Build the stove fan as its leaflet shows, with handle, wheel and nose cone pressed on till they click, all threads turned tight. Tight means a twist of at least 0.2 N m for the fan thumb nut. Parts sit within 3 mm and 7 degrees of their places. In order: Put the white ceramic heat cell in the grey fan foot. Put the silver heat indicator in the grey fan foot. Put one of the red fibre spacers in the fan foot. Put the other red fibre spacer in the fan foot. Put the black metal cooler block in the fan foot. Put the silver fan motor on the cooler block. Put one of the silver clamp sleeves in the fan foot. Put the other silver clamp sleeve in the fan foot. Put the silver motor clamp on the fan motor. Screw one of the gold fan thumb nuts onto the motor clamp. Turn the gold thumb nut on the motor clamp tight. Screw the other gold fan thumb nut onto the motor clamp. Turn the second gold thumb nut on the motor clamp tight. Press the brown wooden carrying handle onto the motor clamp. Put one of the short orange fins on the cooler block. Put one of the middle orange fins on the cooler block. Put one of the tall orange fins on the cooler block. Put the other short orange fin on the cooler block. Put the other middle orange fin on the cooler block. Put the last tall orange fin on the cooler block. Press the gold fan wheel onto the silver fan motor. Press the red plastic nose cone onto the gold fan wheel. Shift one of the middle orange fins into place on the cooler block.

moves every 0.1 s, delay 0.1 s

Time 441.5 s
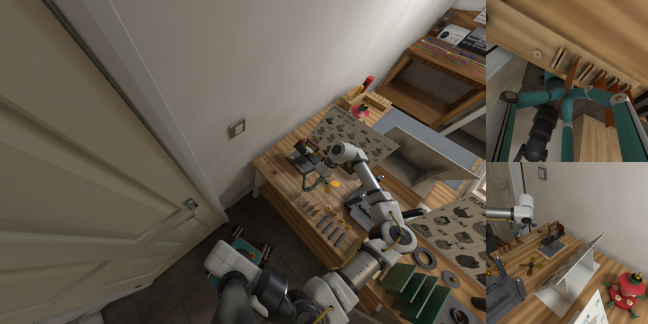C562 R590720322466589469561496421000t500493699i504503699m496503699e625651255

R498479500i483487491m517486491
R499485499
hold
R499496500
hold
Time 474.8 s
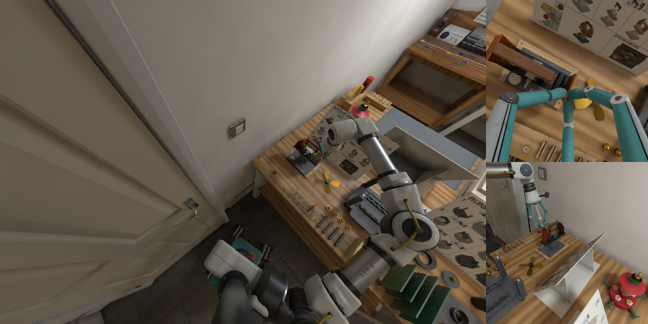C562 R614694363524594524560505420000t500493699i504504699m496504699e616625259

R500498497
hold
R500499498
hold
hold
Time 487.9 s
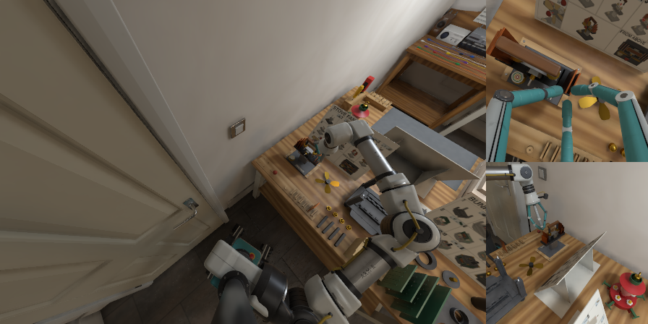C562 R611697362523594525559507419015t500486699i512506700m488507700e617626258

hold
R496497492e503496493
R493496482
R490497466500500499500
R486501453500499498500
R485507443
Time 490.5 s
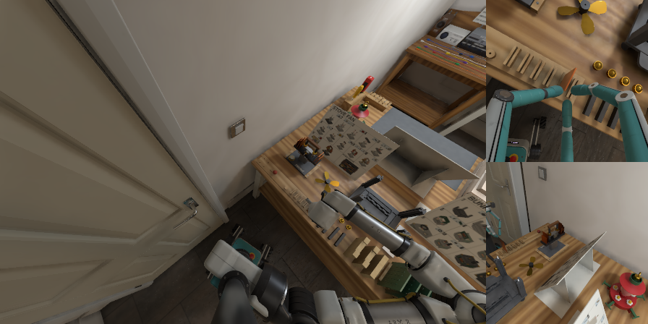C562 R597718295532590528561503421015t500486699i512506700m488507700e634628215

R505516504
R504513504
R503510503
R501507503
R500503501
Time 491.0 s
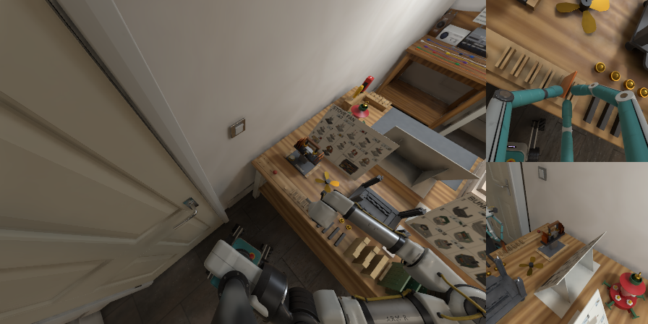C562 R599724296532591528561503421015t500486699i512506700m488507700e635631216

hold
Rt500502500i497498500m503498500
Rt500505500i495497500m505497500
Ri495497500
Rt500505500i494497500m505497500
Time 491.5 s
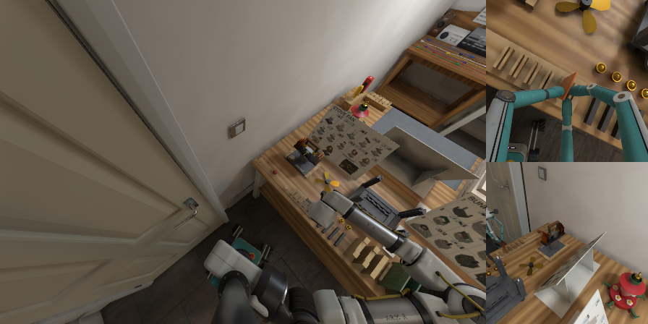C562 R600725297532590528561503421006t500490700i508504700m492505700e635631216

Rt500500499i498499500m505497500
Rt500499500m505497500
Rt500507497i492495496m507495496
Rt500514495i484491492m514492492
Rt500518493i478488489m519488489
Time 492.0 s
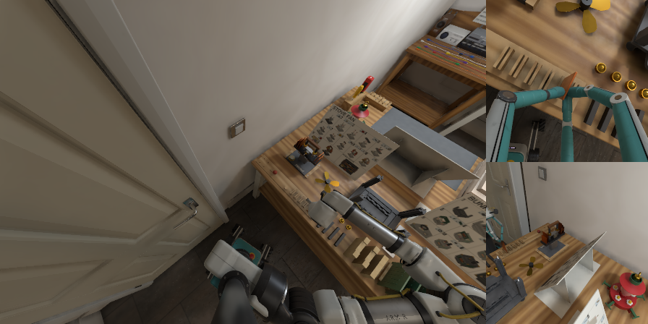C562 R600725297532591528561503421000t500491699i505503699m496503699e635631216

Rt500516494
Rt500516494
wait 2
R498492500
R498486500
R498480500e499491490
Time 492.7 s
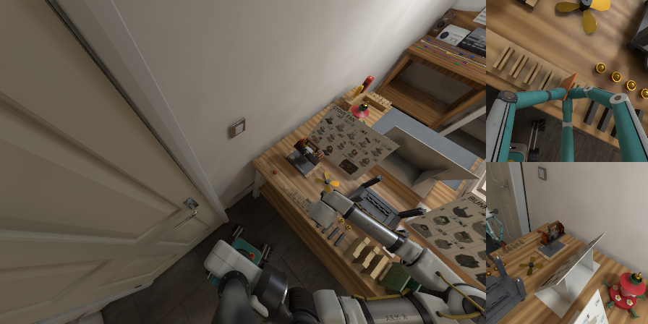C562 R599723297532590528561503421000t500492698i504503699m496503699e635631216

R498478500
R498477500
R498479500
R499485499
hold
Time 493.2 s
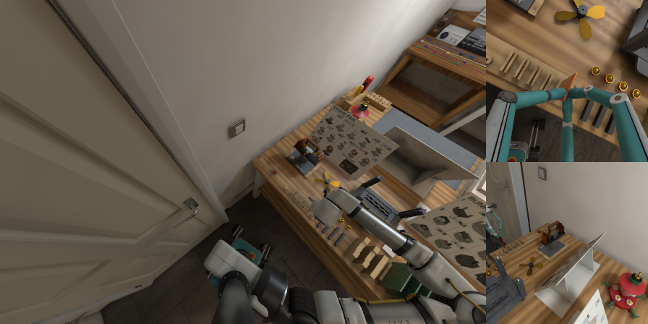C562 R599715297532591528561503421000t500492698i504503699m496503699e634627214

hold
hold
hold
R497492505
R495485513
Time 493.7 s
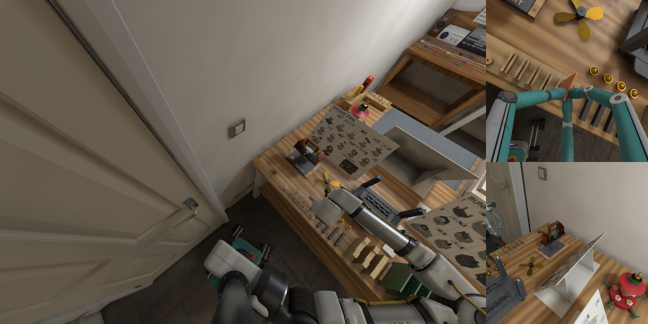C562 R600714297532591528561503421000t500492698i504503699m496503699e634627213

R493478525501500499500
R491475537501500498500
R490474547501500497500e486482539
R489473554501500497500e482481544
R490475557501500496500
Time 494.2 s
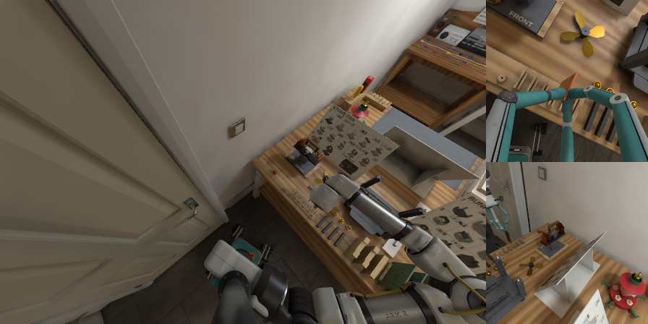C562 R597705312534590528561502421000t500492698i504503699m496503699e629620227

R490476558502500496500
R492478559502499496500
R494480560502500496500
R496482560502500496500
R499484561502500496500e477498539
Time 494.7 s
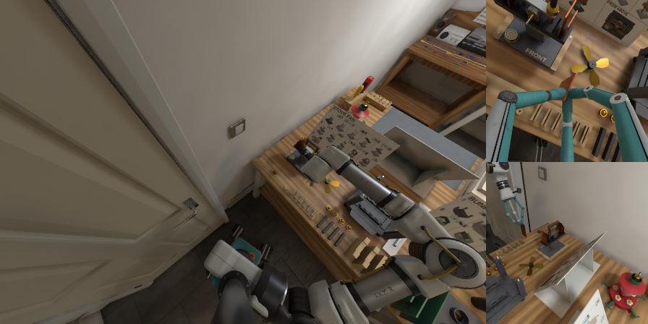C562 R595696336539587529561499421000t500492698i504503699m496503699e620616246

R503488557e479501535
R506492552e482504530
R508496541
R509498529
R506498517502499499500
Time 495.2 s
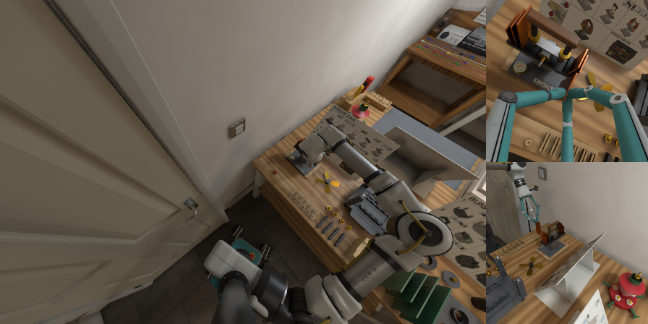C562 R599694356541586530561498421000t500492698i504503699m496503699e612616258

hold
hold
hold
hold
R503500502501501498500
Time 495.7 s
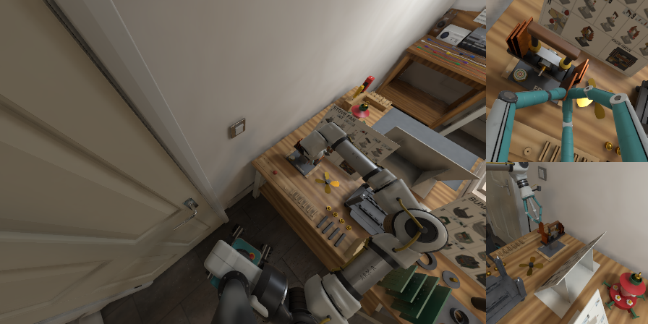C562 R600693358541586531562499421000t500492698i504503699m496503699e612617258

R508501505501502497500
R513502510503501496500
R516502513504501495500
R516502513504500494500
R514502512504500495500
